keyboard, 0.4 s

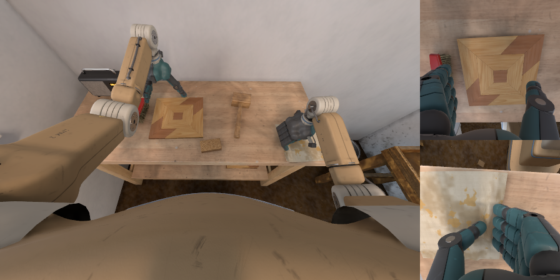R 421 663 358, 2 100 0, -100 2 -3, 13, tips 0 -22 180, 43 17 183, 14 17 183, -14 17 183, -43 17 183. L -236 534 571, 0 100 0, 100 0 -1, 156, tips 0 97 180, 43 -93 183, 14 -93 183, -14 -93 183, -43 -93 183. Camera 1571, 0 88 48, 100 0 0

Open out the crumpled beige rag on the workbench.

R> d6 x13 thumb 0 5 0 index 0 -4 0 middle 0 -4 0 ring 0 -4 0 little 0 -4 0 L> d1
